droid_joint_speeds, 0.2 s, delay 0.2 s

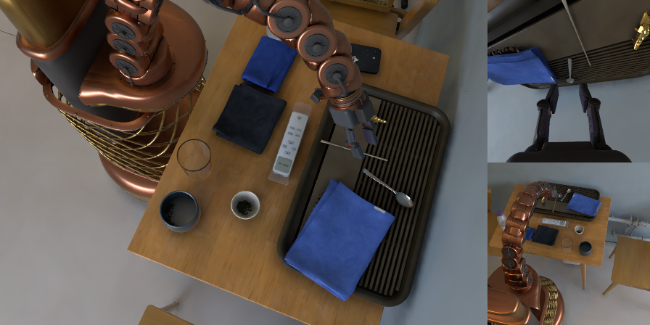R joints -3 7 7 23 -46 12 -135, 685 -105 133, 56 -27 -79, 36 93 -6, 37. Torso joints 375. Camera 563 -518 999, -12 30 -94, 93 36 -1

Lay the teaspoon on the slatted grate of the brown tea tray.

[0.00, 0.00, 0.00, 0.00, 0.00, 0.00, 0.00, 0.61, 0.000]
